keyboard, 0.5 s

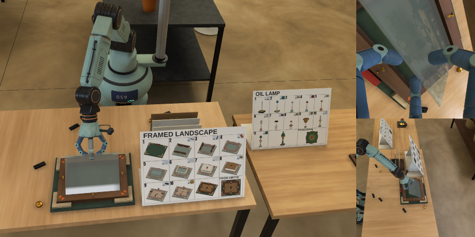R -258 1121 979, 8 87 -48, -77 -26 -59, 38, tips 0 -27 133, 23 13 133, -24 13 133. Base. Camera 1221, 5 67 74, 100 -8 0

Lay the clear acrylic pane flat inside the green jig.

> a3 f49 w17 x1
